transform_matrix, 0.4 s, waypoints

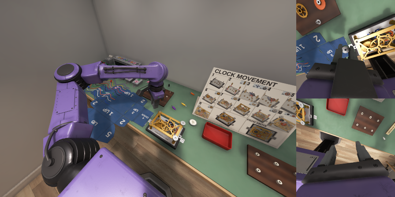R 370 -247 315, 0 0 -100, 46 -89 0, 62. L 446 205 108, 1 0 -100, -61 -79 -1, 23. Base. Head 32 46. Camera 118 43 539, 58 37 -72, 53 -85 0
right matrix: 0.888 0.461 0.003 0.370 0.461 -0.888 0.001 -0.247 0.003 0.001 -1.000 0.315; gripper: 0.062
left matrix: 0.791 -0.612 0.008 0.446 -0.612 -0.791 0.005 0.205 0.003 -0.009 -1.000 0.108; gripper: 0.023
base: 0.000 0.000 0.000
head: 0.561 0.811

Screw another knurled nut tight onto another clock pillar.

right matrix: 0.887 0.461 0.003 0.370 0.461 -0.887 0.001 -0.247 0.003 0.001 -1.000 0.315
left matrix: 0.967 0.256 -0.003 0.370 0.256 -0.967 0.001 0.177 -0.003 -0.002 -1.000 0.105; gripper: 0.000
